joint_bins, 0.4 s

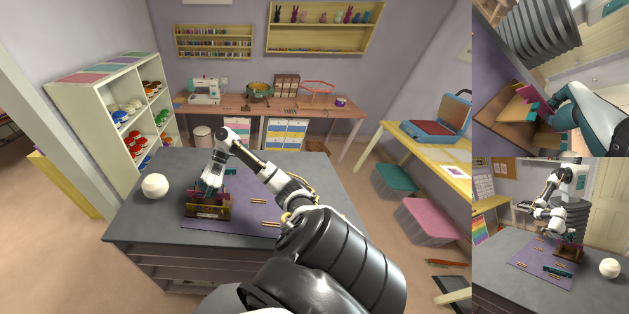R joints 18 45 97 98 -110 -109, 389 -303 101, 24 31 -92, -60 79 11, 1, tips 14 37 124, 22 53 126, 6 53 125, -10 43 56, -22 42 51. Torso joints 419. Base. Head -49 41. Camera 40 -55 655, 49 -57 -66, -76 -65 0

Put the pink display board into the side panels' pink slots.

117 144 134 141 138 125 0 128 128 128 128 128 128 128 128 128 128 128 128 128 128 128 128 128 128 128 128 128
